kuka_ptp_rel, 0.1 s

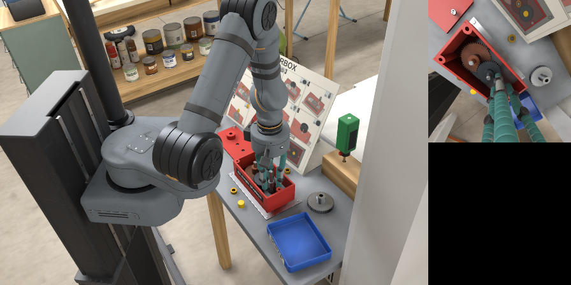R joints 24 -88 44 128 -4 9 -65, 334 198 924, 0 0 -100, 79 62 0, 29. Torso joints 887. Base. Camera 392 -555 1722, -21 74 -64, 98 17 -11

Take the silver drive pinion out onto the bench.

GRIP(0.4)
